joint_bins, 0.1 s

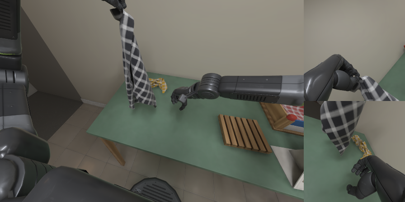R joints 105 24 -116 101 75 -36 41, 475 11 182, 1 0 -100, 68 74 0, 36, tips 15 21 124, 21 72 126, 4 72 125, -12 73 121, -28 75 109. L joints 93 59 -35 111 79 -79 27, 446 243 579, 52 -23 -82, -75 33 -57, 0, tips 15 -43 123, 21 -52 126, 3 -46 124, -12 -47 121, -27 -48 109. Torso joints 392. Base. Head 18 47. Camera 68 26 624, 65 20 -73, 30 -95 0

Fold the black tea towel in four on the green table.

128 128 128 128 128 128 128 96 128 128 128 128 128 128 128 128 128 128 128 128 128 128 128 128 128 128 128 128 128 128 1 128 128 128 128 128 128 128 128 128 128 128 128 128 128 128 128 128 128 128 117 120
